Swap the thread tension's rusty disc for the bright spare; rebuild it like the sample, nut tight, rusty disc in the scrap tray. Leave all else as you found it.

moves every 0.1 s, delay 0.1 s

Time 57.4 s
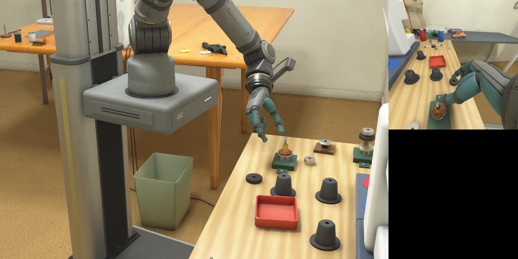C523 R546614521546576455431500428033t513508605i513570605m506537562e488525553

R515526505
R509520501
R504512499
hold
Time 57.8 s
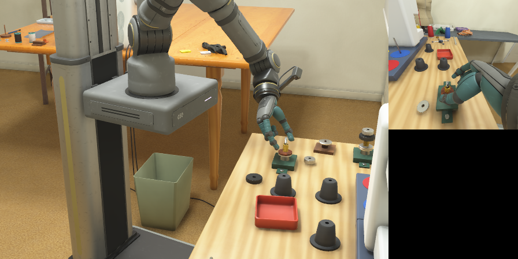C523 R551621523548576457434500425033t513508605i513570605m506537562e494530549

hold
hold
hold
Rt500505500i500495500
hold
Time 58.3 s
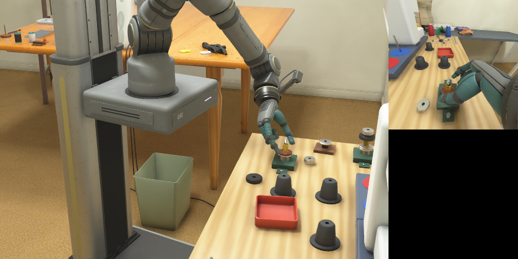C523 R551622523549576457434500425031t513509605i513569606m506537562e494531549

Ri500495500
Rt500504500i500495500
Rt500504500i500495500
Rt500504500i500494500
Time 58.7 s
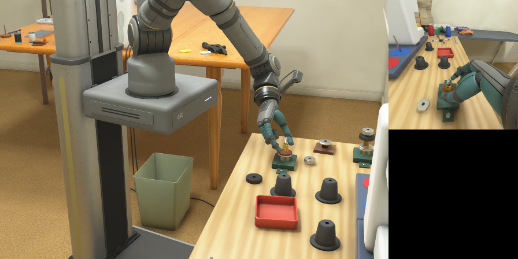C523 R551622523548576457434500425022t513515605i513562606m506537562e494531549

Rt500504500i500494500
Rt500504500i500494500
Rt500504500i500494500
Rt499505500i500494500
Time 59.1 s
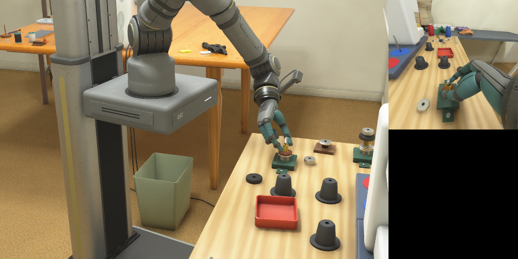C523 R551622523548576457434500425014t513519605i513555606m506537562e494531549

Rt500505500i501494500
Rt500505500i501494500
Rt500505500i501494500
Rt500505500i501494500
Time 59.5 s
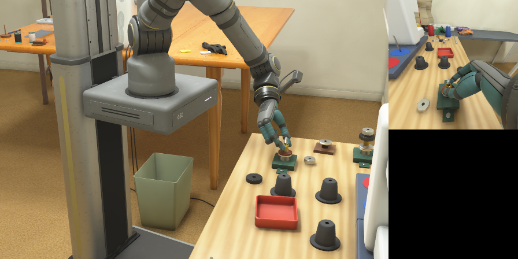C523 R551622523548576457434500425006t513525605i514548606m506537562e494531549

Rt500501499i500497499
Rt500505498i500494497
Rt501509497i502490495m500500497
R501500500t501513496i502490495
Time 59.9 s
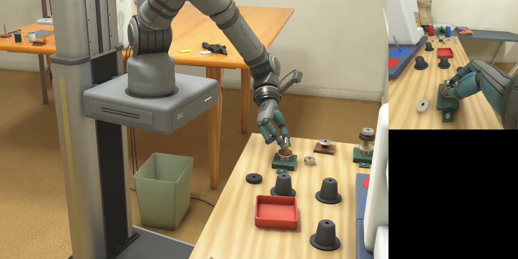C523 R551622523548576457434500425004t513525604i514546606m506537561e494531549

hold
Rt501511497m500500497
R500498500
R500496500i502489496m500500497
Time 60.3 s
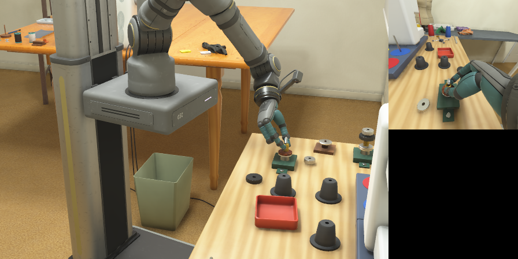C523 R551622523548576457434500425003t512526604i514547605m506537558e494531549

R500493500
R500490500m500500498
R500487499
R500484499m500500498
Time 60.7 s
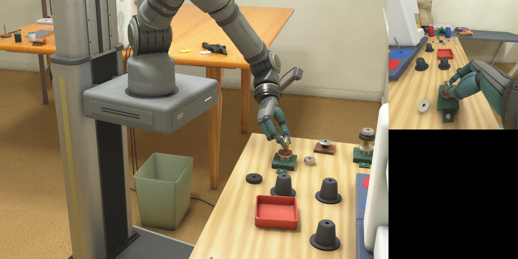C523 R551620523548576457434500425003t512527604i514547605m506537555e493529550

R500481499
R500478500e488488508
R507478498500498500500
R519481493500495500500
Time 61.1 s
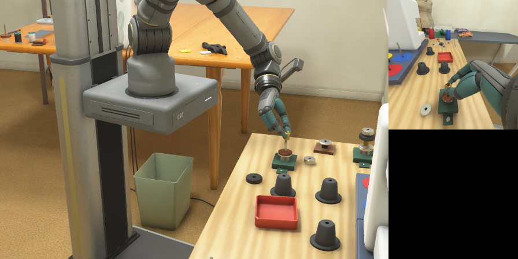C523 R551614523549576458434500425003t512527604i514547605m506537554e490526553

R534486489500492500500
R547493485500490500500t502510498m500501499
R554501483500488500500
R557509481500488500500
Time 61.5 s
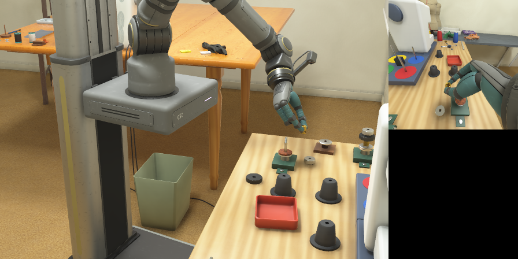C523 R562610520552577462441500420003t513526604i514547605m506538553e491526553

R551521483500489500500e526533484
R538535487500491500500e525537484
R524543492
R512545496
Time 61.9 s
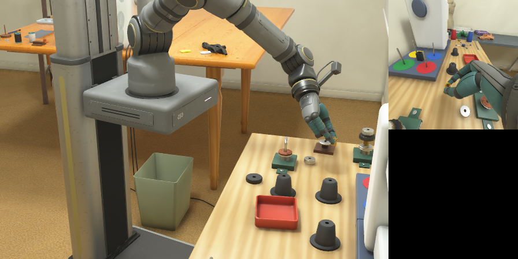C523 R578619515555577468450500413004t513526605i514547605m506538553e500538547

R505539499
R501531500t502511496
R500521500
hold
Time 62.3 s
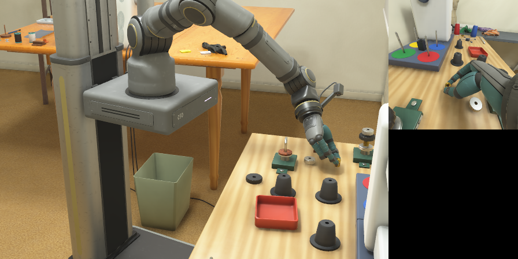C523 R579629515556577469451500413003t513526604i514547605m506538553e504544546

hold
hold
hold
hold
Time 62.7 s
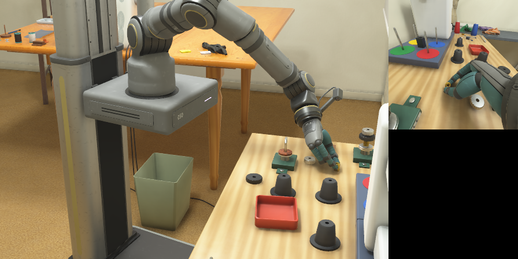C523 R579631515556577469451500413003t514526604i514547605m506538553e505546545

Rt502509498i501492497
Rt501500501i499504501m500499501
Rt500486503i498520503m500498503
Rt499472501i499532501m500499507
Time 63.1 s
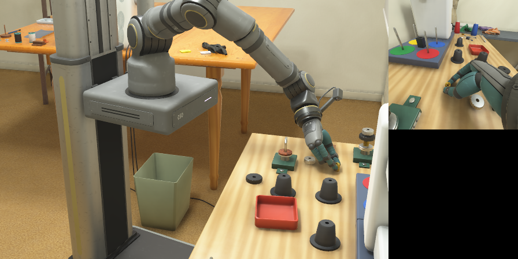C523 R579631515556577469451500413006t514525605i514550606m506537553e505546545

Rt499469498i500531498m499500507
Rt499478497i500521497
Rt499487497i500513497m500500503
Rm500500502
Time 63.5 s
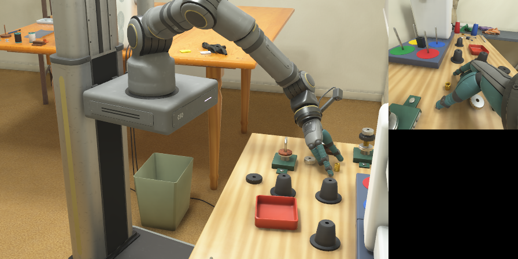C523 R579631515556577469451500413054t513494605i513584605m505537561e505546545

Rt500497499
hold
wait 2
R500498500t500504501i500499500
R500496500t500509499i500494500
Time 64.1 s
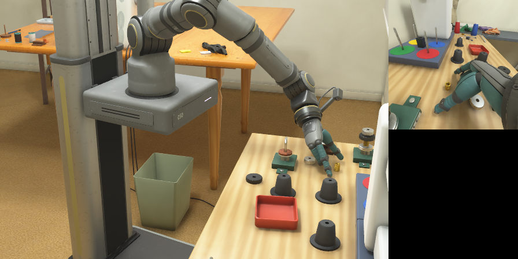C523 R579631515556577469451500413059t513490603i513586605m505537562e505546545

R500493500t500513495i500489493
R500490499t500514489i500489490
R500487499t500511488i500490487
R500483500t500502499i500498499
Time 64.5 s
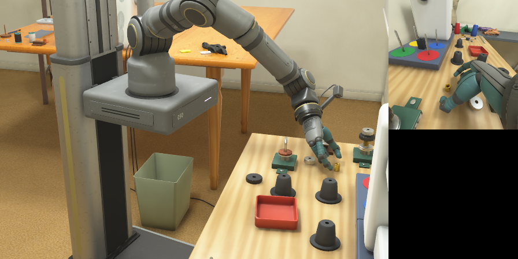C523 R579628515556577469451500413034t513508595i513571595m505537562e504544546

R499476501t500500498i500500498
R496468502501501501500t500501498
R484462505502504502500t500503499i500496498m500500499e481473506
R470462510503507504500t500500499i500499498m500500501e475468509
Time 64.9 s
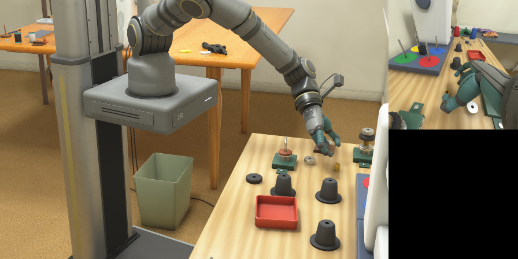C523 R579621515556577469451500413033t513509593i513571594m505537562e502540547

R454471515504509506500t500500499i500500499m500500501e472467511
R443484519504511507500t500503499i500498500m500500499e472470512
R438500520505512508500t500500499i500501500m500500499
R441514517505513508500t500502499i500498499
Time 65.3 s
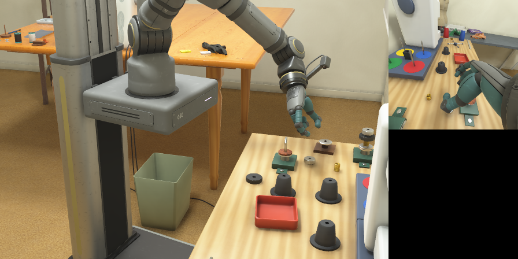C523 R562613521547582467442501419030t513510592i513569593m505537562e492528551

R458528510504510507500t500504499i501496498m500500497
R477538502503507505500t500505499i501494498
R493538497t500500499i500500499m500500501
R501532495t500497499i499503500m500500503
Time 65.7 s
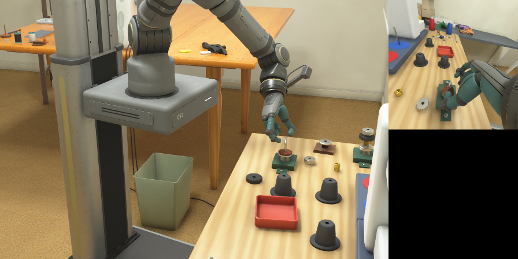C523 R552623523539586466434500424025t513514591i514565591m505537560e493531549

R503520496
hold
hold
R500501499
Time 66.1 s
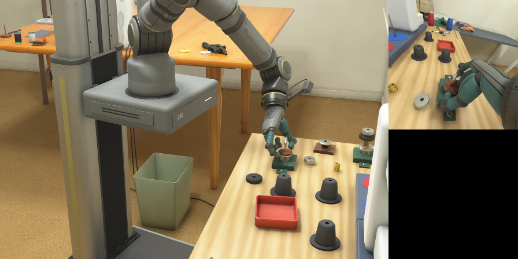C523 R552628522538586466434500425029t513511591i513568591m505537562e495534547

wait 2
Rt500505500i500495500
hold
Ri501495500
Rt501503500i501495500
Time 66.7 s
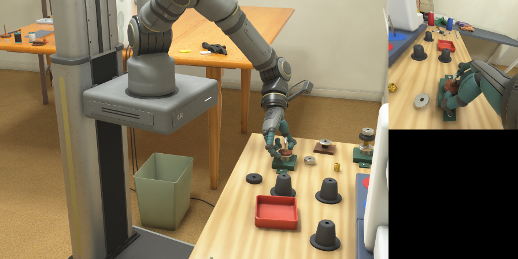C523 R552628522538586466434500425024t513514591i513565591m505537562e496534547

Ri501495500
Rt500502500i500495500
Rt499497500i500495500
Ri500495500
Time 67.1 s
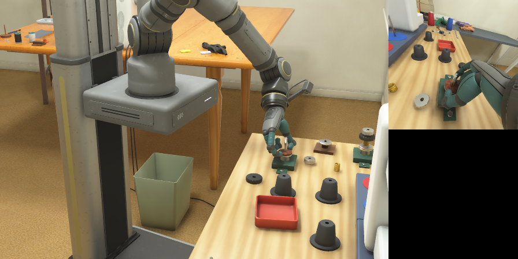C523 R552628522538586466434500425019t514516591i514559591m505537562e496534547

Ri500497500
Rt500503499i500499499
Rm500500497
Ri500499499
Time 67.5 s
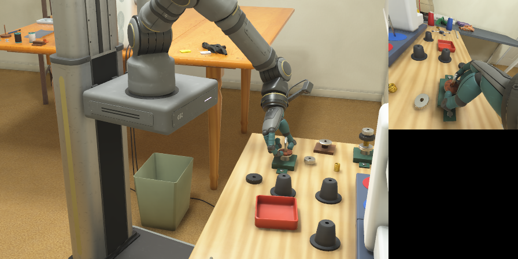C523 R552628522538586466434500425019t513515590i514556591m505537562e495534547

Rt500502500i500498500
Rm500500498
Rm500500498
hold
R500499500
R500496500t501502499i501497498m500500499
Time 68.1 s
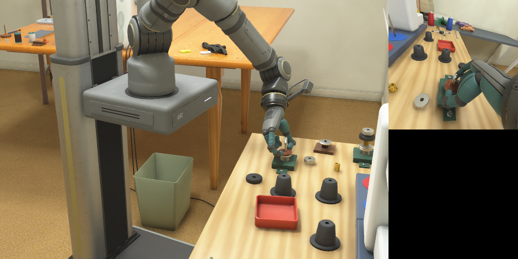C523 R552628522538586466434500425017t513517591i514556592m505537558e495534547

R500492500i501496498m500500498
R500488499t500502499e494494501
R500484499t499501499i500497499e492492502
R500481499
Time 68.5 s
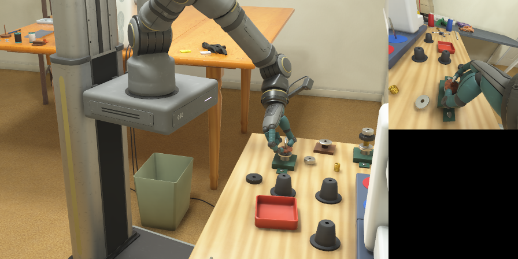C523 R552625522538586466434500425017t514517591i515556591m505537556e495533548

R500477500m500500501
R500474500
R498470495499501499500
R495465485498502498500
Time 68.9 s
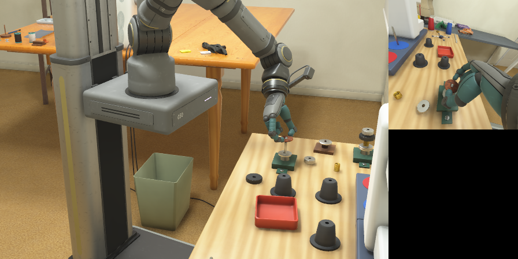C523 R552618522539586466434500425017t513517590i514556592m505537557e492529549

R490467471497504497500
R484476454496505496500e479491502
R480487441495507495500
R477495434494507494500
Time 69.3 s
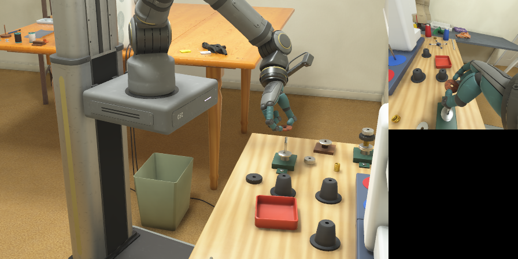C523 R548609509540583461430500428017t513517590i514556592m505537557e484524552

R475498431494507494500
R475500431494507494500
R475503430494507495500i501496499e489516482
R478507431494507495500t500502499i501496498m500500499e492522478
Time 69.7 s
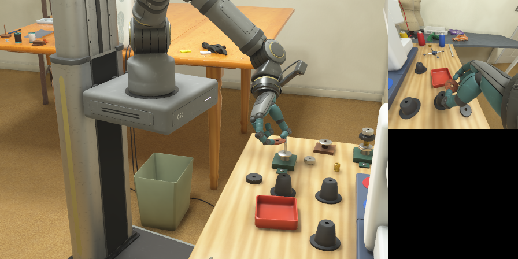C523 R541608488542578453425500434017t513517590i514556592m505537557e480526548

R484517436494506496500t500503499i501495498
R493528446496505496500m500500498
R501536459497503498500t499503499m500500498
R506537472m500500498
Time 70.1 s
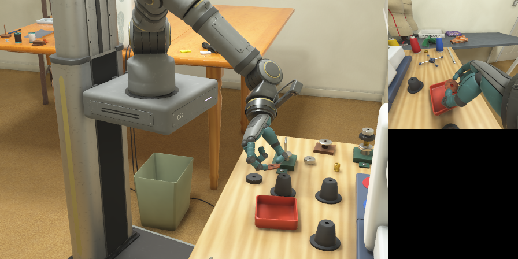C523 R537615469542574447421500439017t514517591i515557592m505537555e481536540

R507530484m500501498
R505518492
Ri501495498
Rt499500499i500497499m500500501
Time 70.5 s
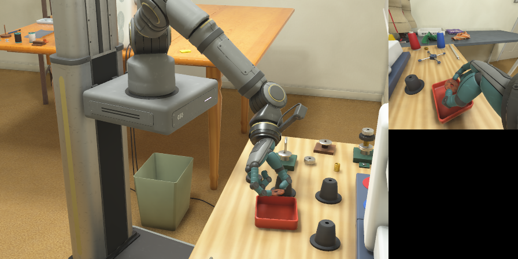C523 R539622465542573446421500439017t513518591i515557592m505538553e483542537

Rm500499502
Rm500499503
hold
R501504500
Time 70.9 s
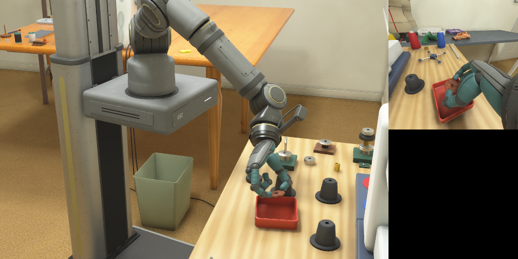C523 R539623465542573446421500439017t513517591i514556592m505537556e484543537

R501513500
R501519499
R500520499
R500516500
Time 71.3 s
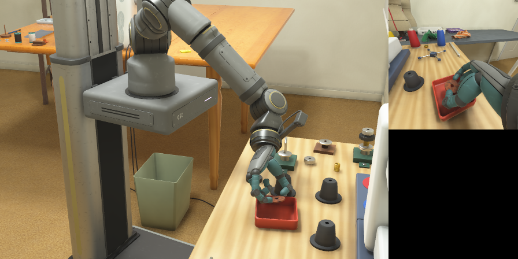C523 R539627465542573446421500439017t513517591i514556592m505537556e485545536

R500509500
hold
hold
hold
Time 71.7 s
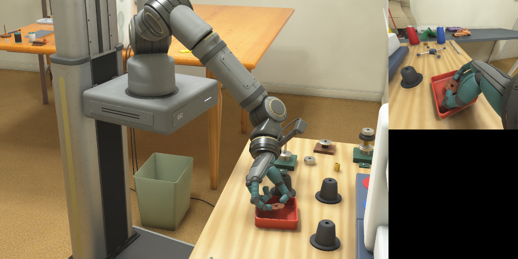C523 R539630464542573446421500439017t513517591i514556592m505537556e486547535

Rt500501500m500500501
Rt500501500i500499500
Rt500499500i500501500m500500499
Rt500498500i500502500m500500499
Rt500497500i500503500
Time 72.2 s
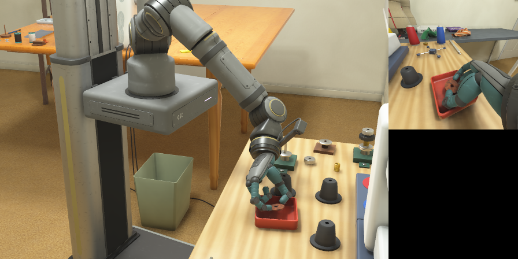C523 R539630464542573446421500439019t512516591i514557592m505537556e486547535

Rt499493500i499510499m500500503
Rt500493501i499510500m500500505
Rt500497500m500500505
hold
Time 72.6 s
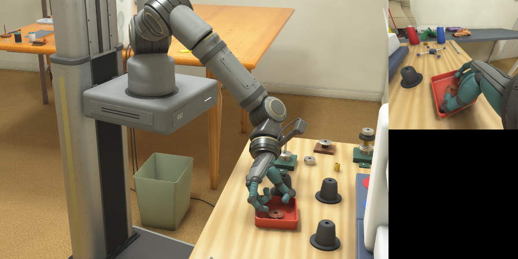C523 R539630464542573446421500439030t512509591i513567592m505537560e486547535

Rt501501499m500500502
hold
R500498500
R500496500
R500493500
R500490500
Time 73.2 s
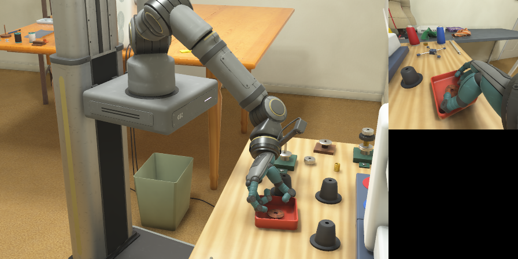C523 R539629464542573446421500439029t513510591i513568592m505537562e485547535

R500487500e495494501
R500484500
R500477501500499500500
R501469503500498500500
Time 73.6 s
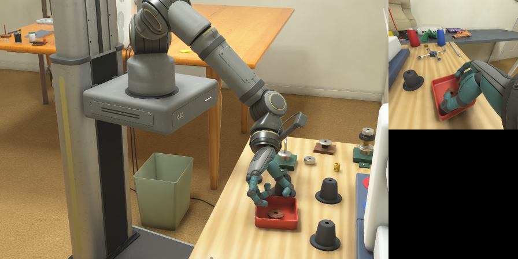C523 R539626465542573446421500439029t513510591i513568592m505537562e484545536

R506463512501496501500
R511461524502494502500
R517470539502491503500
R522481551503490504500e499476518
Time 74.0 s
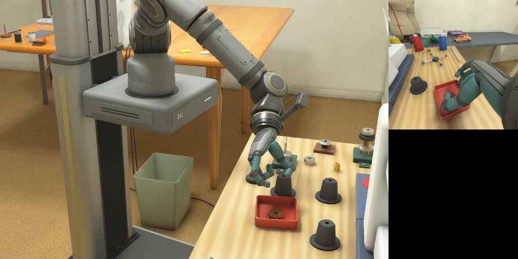C523 R541614469544574449424500435029t513510591i513568592m505537562e482535541

R526491559503489504500e503481516
R527496562503489504500e506485514
R528498563503488504500
R528499563503488504500
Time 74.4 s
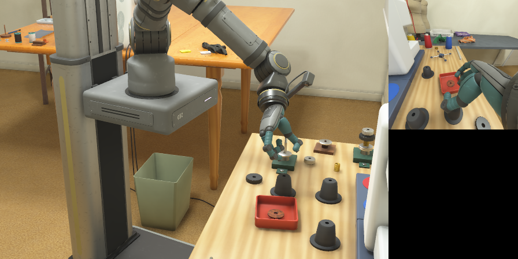C523 R549611487546577456432499427029t513510591i513568592m505537562e483530546

R528499563503488504500
R528499563503488504500
R528500563503488504500e514496510
R528500563503488504500e515498509
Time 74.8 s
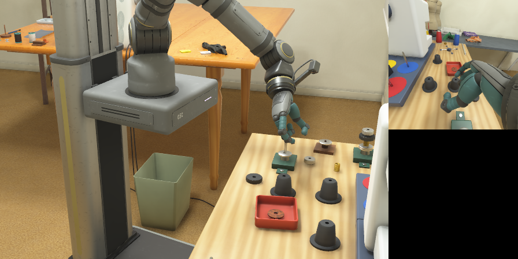C523 R557611505548580464441498419029t513510591i513568592m505537562e487527549

R528500563503489504500e517500508
R528500563503489503500e519501509
R528503563503489504500e522504508
R527508560503489504500e526509507
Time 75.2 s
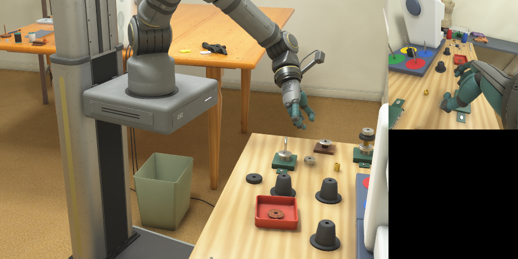C523 R566611525548583472452499413029t513510591i513568592m505537562e492527552

R525521549503490503500
R521533535502493502500
R515538519
R510536509
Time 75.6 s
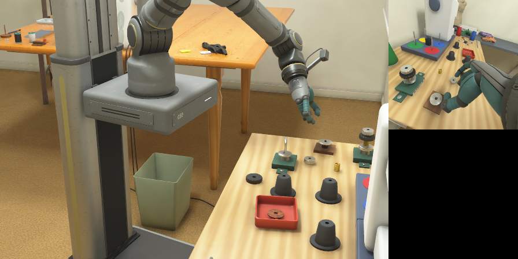C523 R575618543548585480462500408029t513510591i513568592m505537562e504533553

R505525503
hold
hold
hold
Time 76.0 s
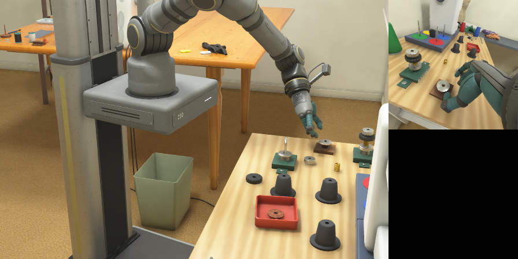C523 R577625544548586480463500407029t513510591i513568592m505537562e507537553

R500500499
R500500499
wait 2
R508504495
R514508491
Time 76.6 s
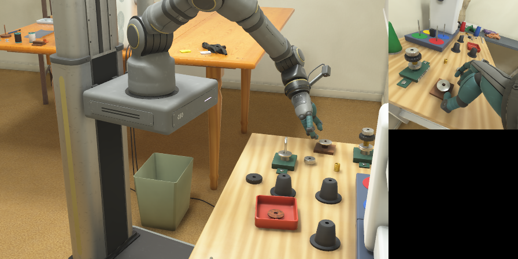C523 R577626544548585481463500407029t513510591i513568592m505537562e507537553

R515513490
R510515493
R505512497500499500500
hold
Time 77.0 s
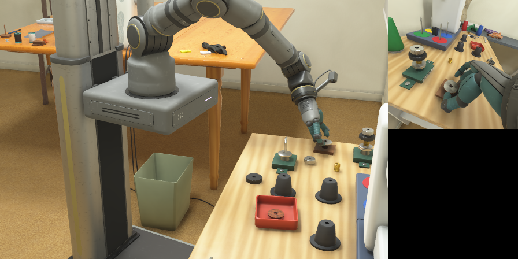C523 R581630542548586481463500407029t513510591i513568592m505537562e510542552

hold
hold
hold
Rt500505500i500495500
hold
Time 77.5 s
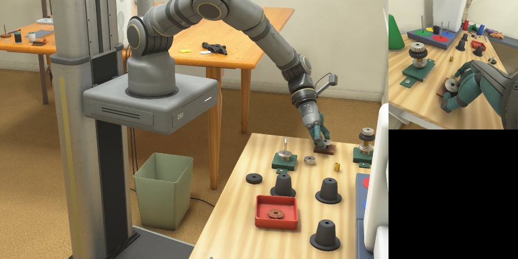C523 R581631542548586481463500407029t513510591i513568592m505537562e511542552

Rt500505500i500495500
Ri501495500
Rt501502500i501495500
Ri501494500
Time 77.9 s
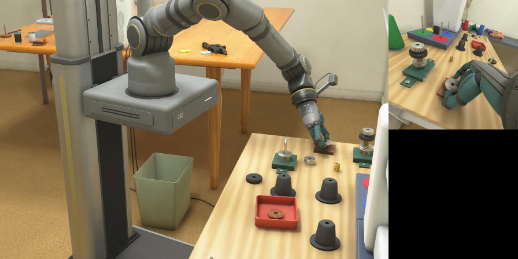C523 R581631542548586481463500407020t513516591i514560592m505537562e511542552

Rt501502500i501494500
Rt500499500i500499499
Rt499502499i500498498m500500499
Rt499503499i500497498m500500497
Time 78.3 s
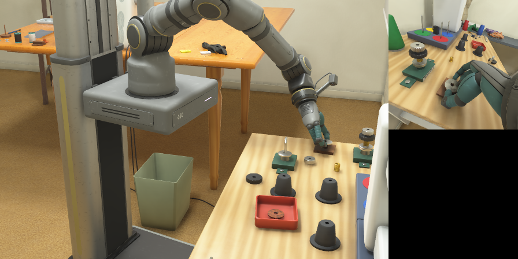C523 R581631542548586481463500407019t514516591i514558592m505537562e511542552

Rt500505499i501496499
Ri501495499m500500497
Rt500504499m500500497
hold
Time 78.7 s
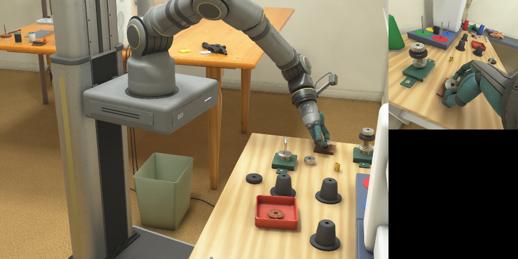C523 R581631542548586481463500407016t514518591i515557591m505537559e511542552

R500500499m500500497
R500499499
R500497499m500500498
R500495499m500500498
R500493499
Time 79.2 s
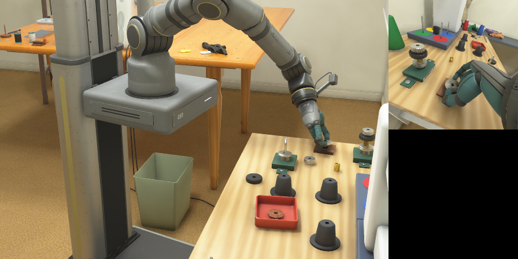C523 R581630542548586481463500407016t514519591i515557592m505537555e510542552

R500491500
R500486500m500501499e494494498
R500480500501501500500
R499470498t499500499i500497499m500501500
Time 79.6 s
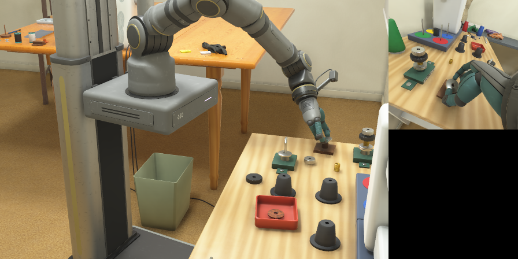C523 R581627542548586481463500407016t514519591i515557592m505537553e509540552

R497461497501502501500m500500502
R488457492501505502500m500499503
R476460484501509503500t500501499
R463469475502513504500
